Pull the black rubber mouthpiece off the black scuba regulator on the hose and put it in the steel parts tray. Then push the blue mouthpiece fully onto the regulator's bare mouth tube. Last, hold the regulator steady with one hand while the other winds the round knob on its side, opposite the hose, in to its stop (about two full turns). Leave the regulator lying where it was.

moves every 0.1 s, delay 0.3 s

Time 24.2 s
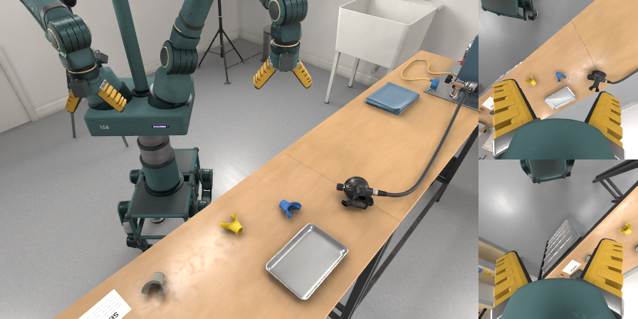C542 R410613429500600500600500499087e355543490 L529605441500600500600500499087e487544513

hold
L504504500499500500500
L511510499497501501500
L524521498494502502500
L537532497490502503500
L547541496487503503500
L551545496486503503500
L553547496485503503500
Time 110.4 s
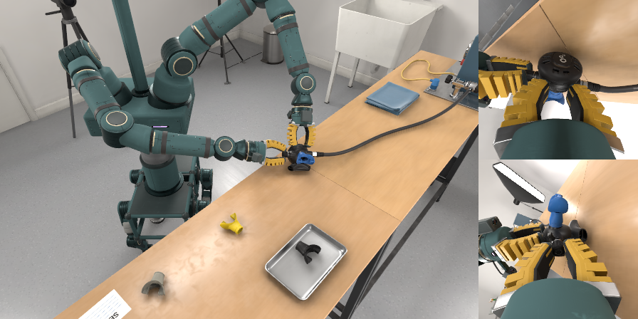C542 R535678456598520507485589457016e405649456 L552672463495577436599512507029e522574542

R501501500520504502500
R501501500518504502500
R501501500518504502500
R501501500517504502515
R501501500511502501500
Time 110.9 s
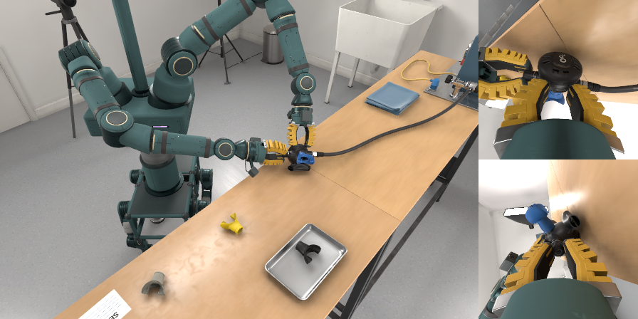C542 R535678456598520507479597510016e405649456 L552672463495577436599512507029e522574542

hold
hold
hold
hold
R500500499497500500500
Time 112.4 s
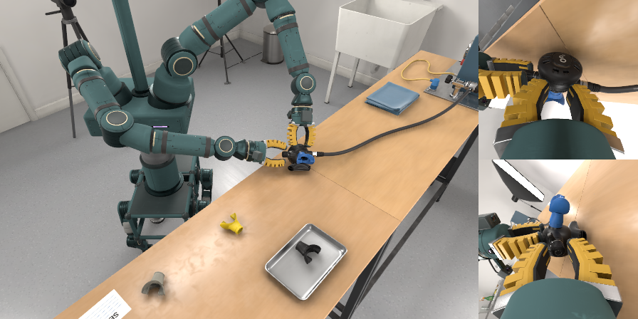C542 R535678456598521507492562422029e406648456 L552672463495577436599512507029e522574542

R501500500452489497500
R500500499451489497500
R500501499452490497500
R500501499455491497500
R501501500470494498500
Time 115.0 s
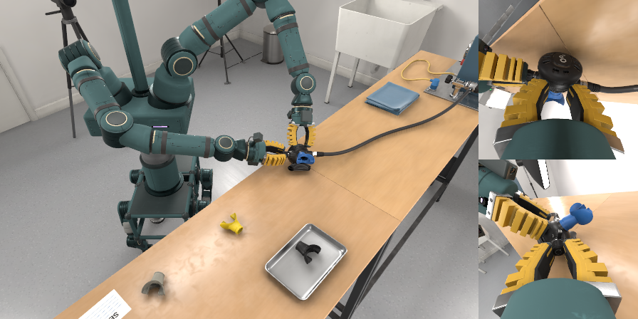C542 R535678456598520507503521402015e405649456 L552672463495577436599512506029e522574542

R501501499517504501500
R501501500518504501500
R501501500518504501500
R501501500517504502500
R501501499518504502500
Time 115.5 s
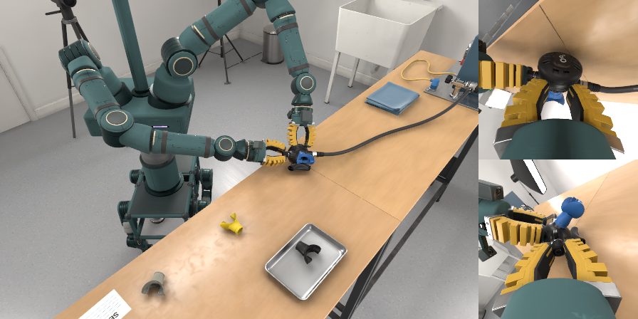C542 R535678456598520507495553416016e405649456 L552672463495577436599512507029e522574542

R501501499518504502500
R501501499518505501500
R501501500518505501500
R501500500498499500500 L501501500
R501500500
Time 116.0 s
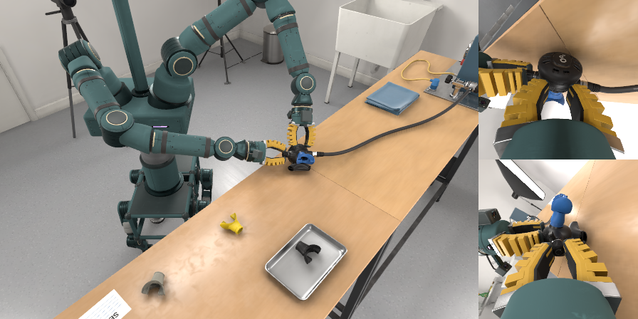C542 R535678456598521507489574434016e405649456 L552672463495577436599512507029e522574542

hold
L500501500
hold
hold
R500501500503501501500 L500503500
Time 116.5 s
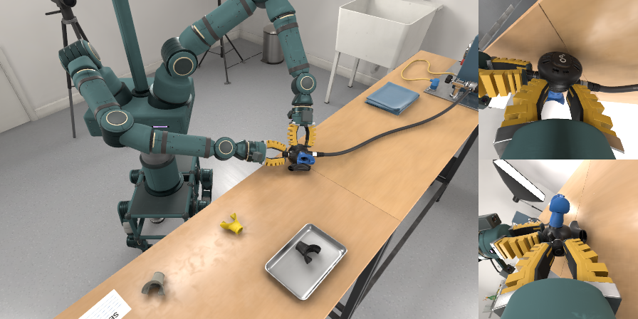C542 R535678456598520507489575435016e406648456 L552672463495577436599512507030e522574542

R500501500506502501500 L500504500
R500500500508502501500 L500505500
R501500500508502501516
R501500499506501500500
hold
hold
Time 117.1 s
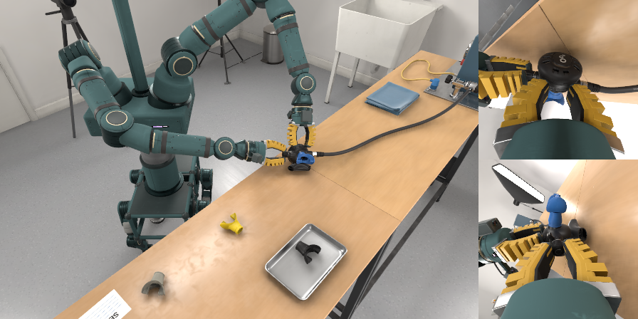C542 R535678456598521507487581443016e405648456 L552673463495577436599512507030e522574542

hold
hold
hold
hold
hold
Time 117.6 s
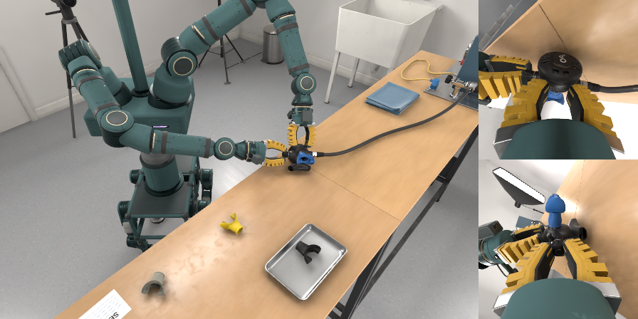C542 R535678456598520507487582445021e406648456 L552673463495577436599512507030e522574542

hold
hold
hold
R501502499
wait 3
R498500499500500500479 L500502499
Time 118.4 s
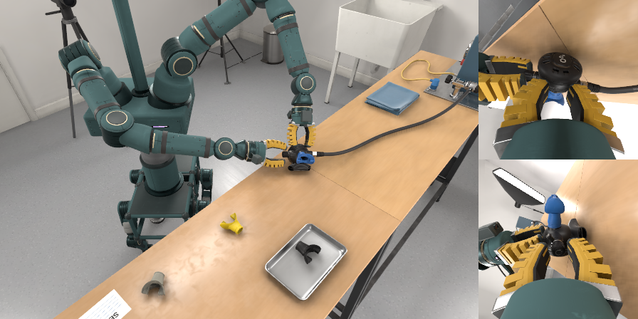C542 R535678456598520507487582445030e406649456 L552673463495577436599512507030e522574542

R493499499 L500501500
R486496498 L500498500
R480493498500500500540 L500496501
R476489496500500500540 L500492501
R474485494500500500540 L499492502500500499540
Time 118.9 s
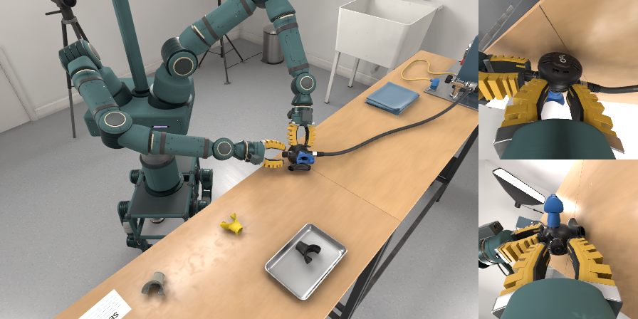C542 R531677455598520507487582445010e402649454 L552672463495577436599512507030e522574542

R471479491500500500540 L499497505501500498540
R469475491500499500540 L498504508503500498540
R468473490500500501524 L498508510504500498540
R472476491 L497509509503500498540
R478482493 L498509508502499498524
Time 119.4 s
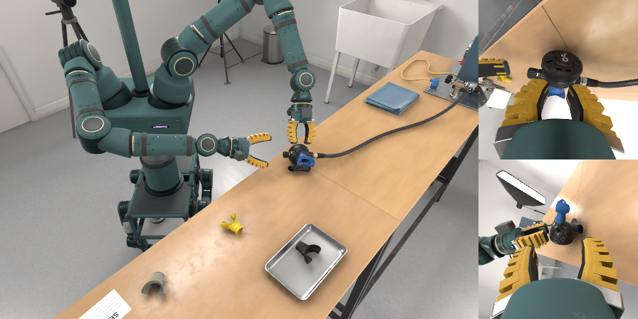C542 R518669452598520507487582445058e387645446 L551671465497578438599510507039e520571543

R486488495500499500500 L498508507502499498500
R494495498
hold
hold
hold
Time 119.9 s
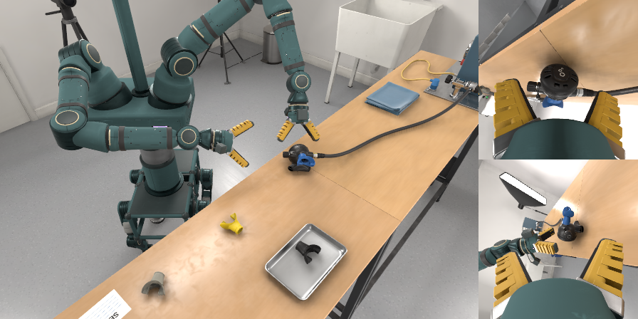C542 R509660449598521507486582445087e377638442 L550674468499581441599507508087e520571543

hold
R500499500
hold
hold
R500499500
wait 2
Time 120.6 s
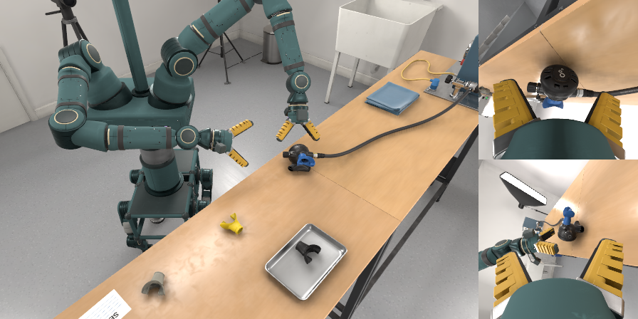C542 R509660449597521507486582445087e377637442 L550674468500581441599507508087e520571543

L501507496500502501500
L502514492500503502500
L502520488500503503500
L501521487499503502500
L499517489
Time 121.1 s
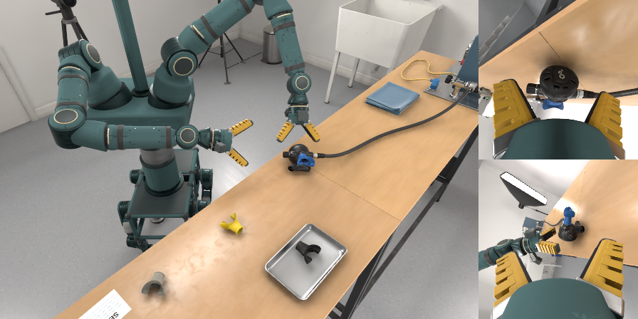C542 R508660449597521507486582445087e377637442 L551678466496581441599508506087e522574542

L499512492
L500506495
hold
L500500500
L500500501500500500473
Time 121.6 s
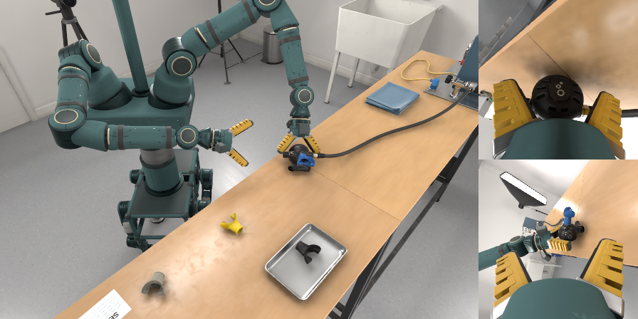C542 R509660449597521507486582445087e377637442 L551685462494580440599510503087e527581539

L500500500
hold
hold
hold
hold
hold
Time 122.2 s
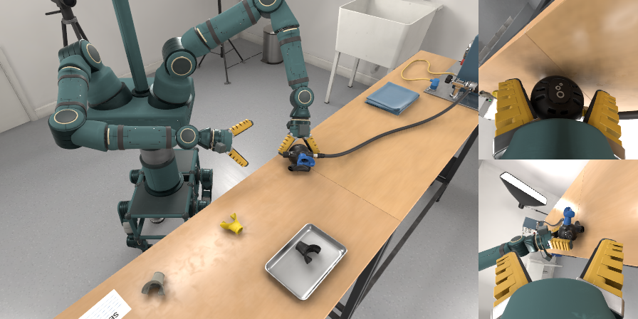C542 R509660449597521507486582445087e377637442 L551685462494580440599510503069e527581539

hold
L502498498
L504497495
L510496489
L515497483500501500500
L522497477500502500500
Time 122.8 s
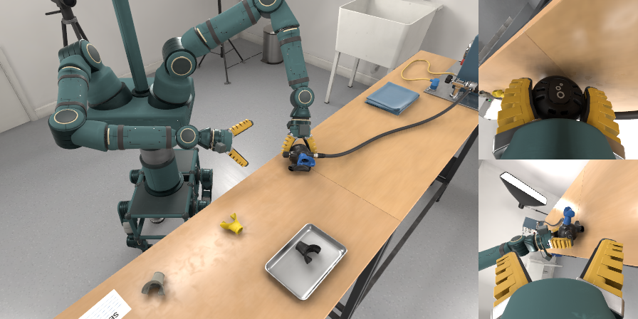C542 R509660449597521507486582445087e377637442 L551684461494580440599510503068e527581538

L526498472500503499500
L529498470500504499500
L528499470500504499500
L528499472500505499500
L526499473500506498500
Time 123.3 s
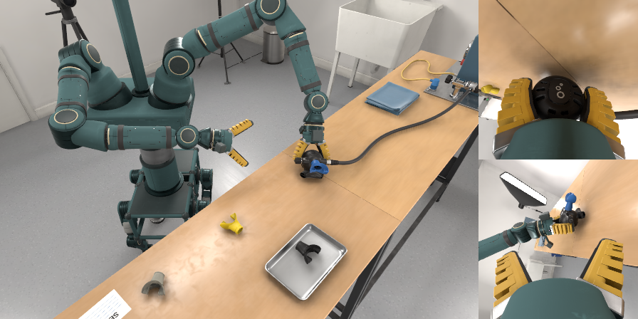C542 R509660449597521507486582445087e377637442 L563683449491580441600510499068e530586526

L527499473500506498500
L527499471500506498500
L528500471500506499500
L528501470499506499500
L525502474499504499500
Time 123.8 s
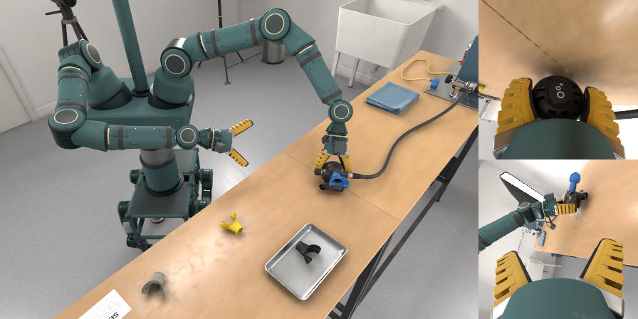C542 R508660449597521507486582445087e377637442 L577683435487581443599508488068e533597513

L520502479499502498500
L513502487
L507502492
L503500497500500500500
hold
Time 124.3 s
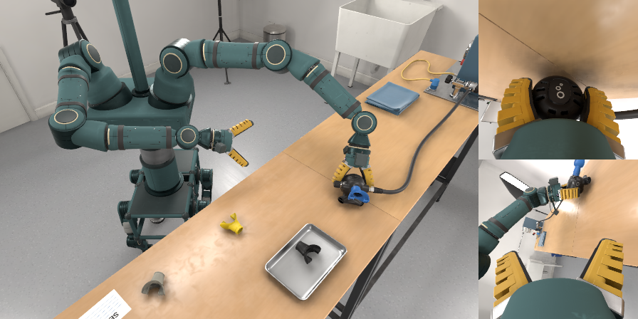C542 R509660449597521507486582445087e377637442 L588684423484581443598506482068e533615499

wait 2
L500500500
L500502500500501500516
hold
L500502500500500500500
hold
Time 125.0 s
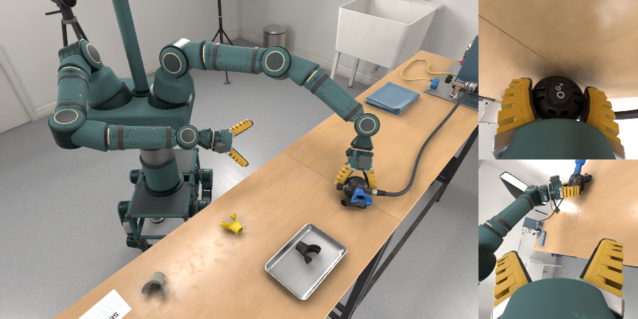C542 R508660449598521507486582445087e377637442 L589685422484581443598506481068e533617497

hold
hold
L500499501
L501496503
L502491506
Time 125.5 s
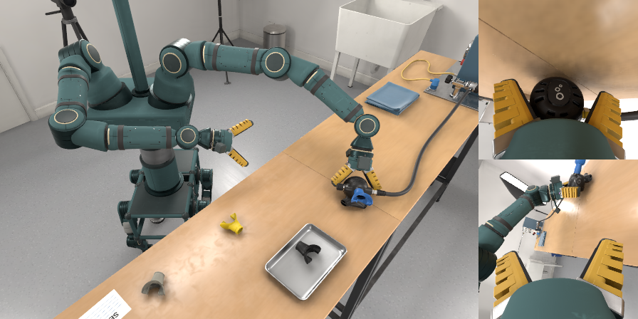C542 R508660449598521507486582445087e377637442 L589685422484581443598506481087e533618497

L503484511
L504476515
L505465518
L505457519
L505454519
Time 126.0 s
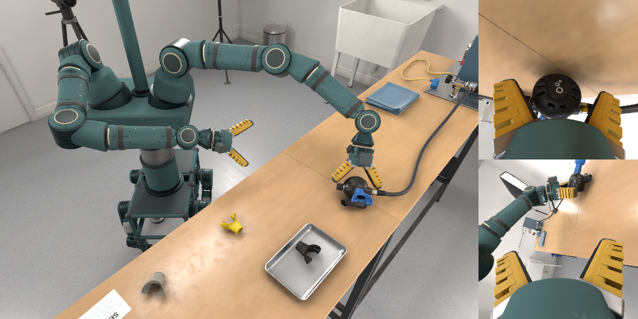C542 R509660449597521507486582445087e377637442 L590681425484581443598506482087e533612501

L505456518
L504466513
L503477509
L501489504
hold
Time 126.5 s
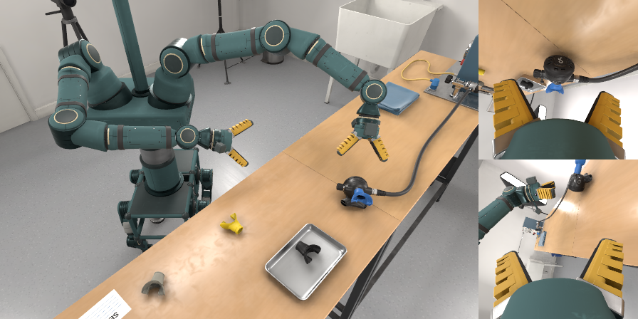C542 R508660449598521507487582445087e377637442 L592659435485581443598506482087e532597508

hold
hold
hold
hold
hold
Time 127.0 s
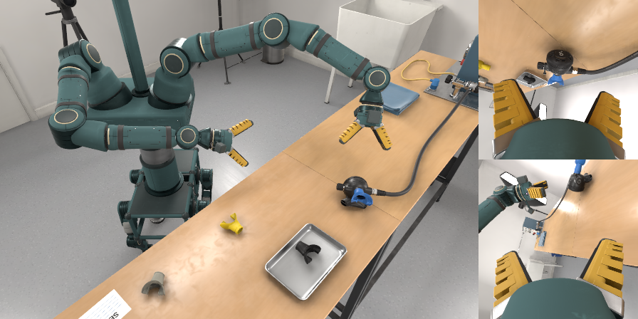C542 R509660449597521507486582445087e377637442 L593655436484581443598506482087e531596509

hold
hold
hold
hold
hold
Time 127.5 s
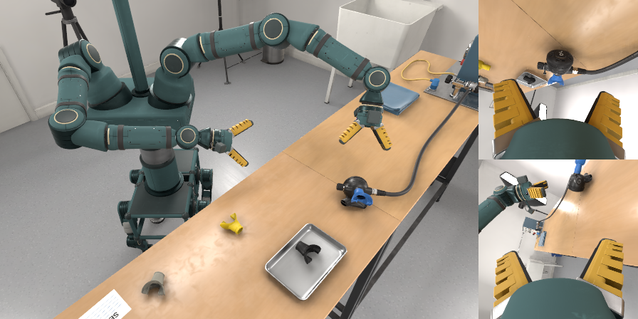C542 R509660449597521507486582445087e377637442 L593655436484581443598506481087e532596509

hold
hold
hold
hold
hold
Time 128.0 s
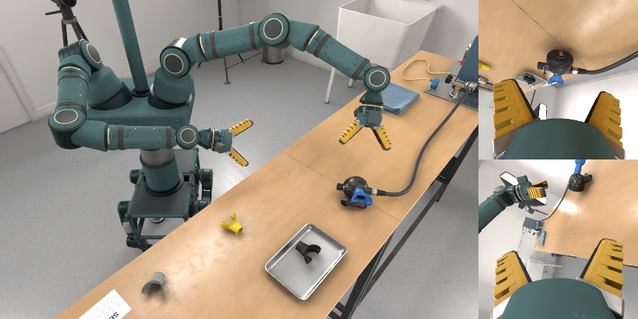C542 R509660449597521507486582445087e377637442 L593655436484581443598506481087e532596509

done
